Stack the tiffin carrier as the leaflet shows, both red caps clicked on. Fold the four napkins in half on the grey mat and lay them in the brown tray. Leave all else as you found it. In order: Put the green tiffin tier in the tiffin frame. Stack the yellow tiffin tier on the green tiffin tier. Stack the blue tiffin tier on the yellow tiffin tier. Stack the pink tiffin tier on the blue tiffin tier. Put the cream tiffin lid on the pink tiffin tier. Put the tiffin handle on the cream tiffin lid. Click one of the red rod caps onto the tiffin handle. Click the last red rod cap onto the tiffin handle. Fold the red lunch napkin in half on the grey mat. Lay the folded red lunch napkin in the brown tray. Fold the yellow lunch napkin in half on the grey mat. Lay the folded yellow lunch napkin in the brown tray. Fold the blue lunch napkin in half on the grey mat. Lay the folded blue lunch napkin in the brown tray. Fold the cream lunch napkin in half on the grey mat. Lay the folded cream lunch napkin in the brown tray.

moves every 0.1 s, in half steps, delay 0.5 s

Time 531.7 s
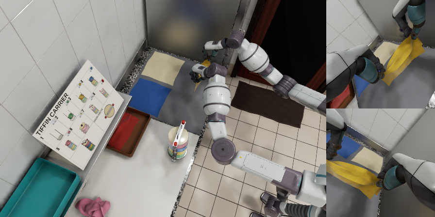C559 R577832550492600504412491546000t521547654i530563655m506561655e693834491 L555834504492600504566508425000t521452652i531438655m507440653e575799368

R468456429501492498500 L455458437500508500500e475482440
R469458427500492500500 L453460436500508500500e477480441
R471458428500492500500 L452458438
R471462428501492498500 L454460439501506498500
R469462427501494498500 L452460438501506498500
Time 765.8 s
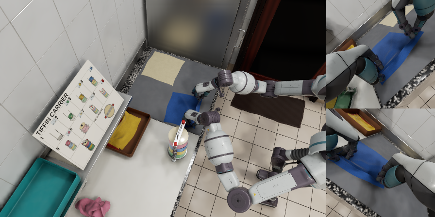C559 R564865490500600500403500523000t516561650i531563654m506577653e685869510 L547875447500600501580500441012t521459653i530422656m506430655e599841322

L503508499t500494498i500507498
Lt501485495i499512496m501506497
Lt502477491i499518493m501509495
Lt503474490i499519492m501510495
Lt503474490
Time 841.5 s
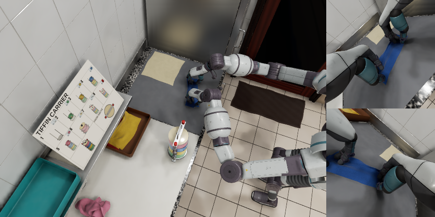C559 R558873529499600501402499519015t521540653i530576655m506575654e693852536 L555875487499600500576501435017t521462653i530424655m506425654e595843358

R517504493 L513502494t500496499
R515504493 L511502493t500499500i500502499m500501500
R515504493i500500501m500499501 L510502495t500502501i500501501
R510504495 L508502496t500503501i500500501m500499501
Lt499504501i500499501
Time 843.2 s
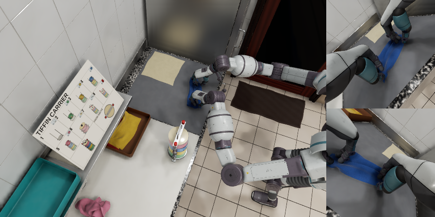C559 R566873526499600501402499519014t521540653i530574654m506575654e700854537 L560876484500600501575500434008t522456653i530428654m506427654e597845354

R518504492m500499500 L513504492
R520502492 L513504494
R520504492m500498500 L511504493
R518504492i501500500 L513504494
R518504492 L513504494
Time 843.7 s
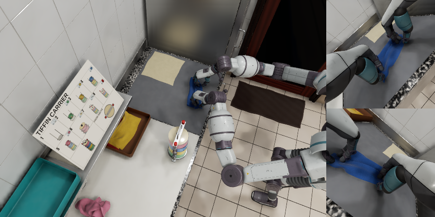C559 R569873525499600501402499519015t521540653i530575654m506576654e702854538 L562876483500600501575501434009t521457653i530427654m506427654e597846353

R518504492i500500501m500498500 L513504494
R520504492i499500500 L511504493
R520504492t501500500 L513504494
R518504492m500497500 L513504494
R518504492m500497499 L513504492
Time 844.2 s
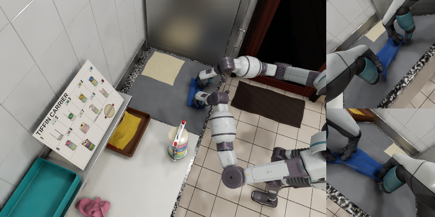C559 R573874523499600501402499519015t521541653i530575654m506576655e706855538 L565876481500600501575501434009t521457653i530427654m506427655e597847351

R518504492 L512504491
R520504490 L511502493
R520504492 L513502494
R520504492t499499500 L513504494
R518504492 L511502493
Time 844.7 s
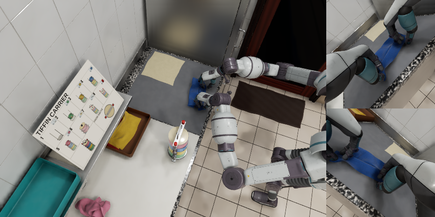C559 R578873521499600501402499519015t522541653i529575654m506576655e710856539 L568876480500600501575501434009t521457653i530428654m506427655e598848350

R518504492 L511502493
R518504492 L511504493
R517504493m501499500 L510504495
R510504495
hold
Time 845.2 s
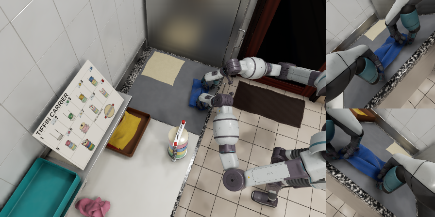C559 R583874519499600501402499519013t522541653i529575654m506575654e714856540 L571876478500600501575501434008t521456653i530428654m506427655e599849348

hold
Ri501499501
hold
Rt501500500
Rm499500500
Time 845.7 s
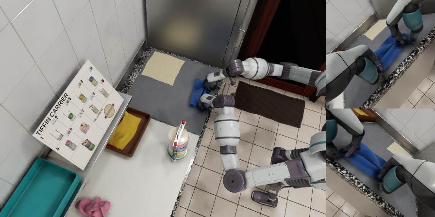C559 R586874518499600501402499519014t521541653i529575654m506575654e717857540 L573876477500600501575501434008t521456653i530428654m506427655e600849347

Ri500500499
R501502498t500497500i500503499m499503500 L500500500i500499501m500499500
R501496498t500494500i500507499m500508500 L500494500t500506501i500495501m500495500
R498484499t500491500i500512499m500512500 L500486500t500511501i500490501m500490500
R497470503498500499500t500492500i500509500m500511500 L499474502t500512501i500488500m500489500
R494462506t500495500i500504500m500505500 L496466505t500508500
R488460510 L489462507498500499500
R479464516m500499500 L480466510498498499500i500499500
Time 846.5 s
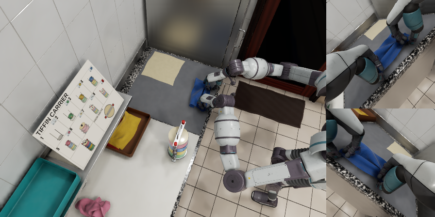C559 R586874517500600501402499519016t522539653i530576654m506576654e717857540 L573876477500600500575500434009t521457653i530427655m506426655e600849347

R470472523m500499500 L471472515498494499500
R465480528 L466480518500490500500
R462486529 L465484519500490500500
R462488529 L464488519499490502500e489484526
R460490528500500500500 L461488520499490502500
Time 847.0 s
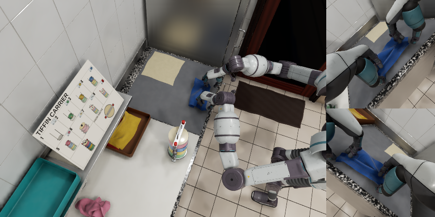C559 R585866519500600500402500519035t521531653i530585654m506586654e714854541 L572868478500600500575500434033t521469653i530415655m506415655e598847349

R460496528 L461494520500490500500
R460500528 L460498522502490501500
R463506527 L463504521502492501500
R466508524 L468508518499492502500
R472508520 L474508514499494502500
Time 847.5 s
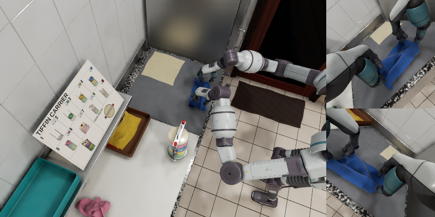C559 R576861526500600500402500519035t521531653i530585654m506586654e706851542 L563864482500600499580499440033t521469653i530415655m506415655e595843356

R479506516 L481506510
R486504510 L487502506502496501500
hold
hold
L500500500
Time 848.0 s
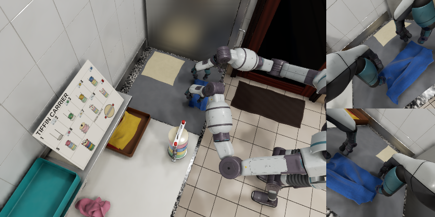C559 R566862532501600499402501519035t521531653i530585654m506586654e698849540 L554864487500600499585499447033t521469653i530415655m506415655e594841363

hold
Rt500501500m500499500 L499502502t500498500i500502500m500502500
R499504502t500500501i500501500m500501500 L497504501t500496499i500503499m500502499
R497508501t500505499i500498500m500499500 L495508502t500499500i500502500m500502500
R494514500t500501500i500501500 L490514503
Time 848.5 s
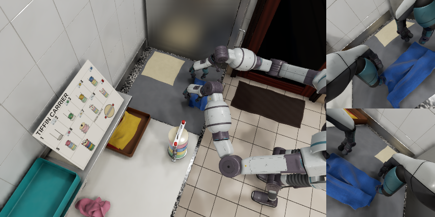C559 R564862534500600500402501519035t521531653i530585654m506586654e695848540 L552865488500600500586500448033t521469653i530415655m506415655e594841365

R492518499m501500500 L485518505
R491524501500498500500t501508498i500497499m500498499 L483524505
R494528500t500499500i500500501m500499500 L485528505500498500500e502502501
R496528501t500499500m500501500 L490530503
R498524499t500504500i500498500m500498500 L495526502
R498518499t500498501i500498500m500500501 L497522501
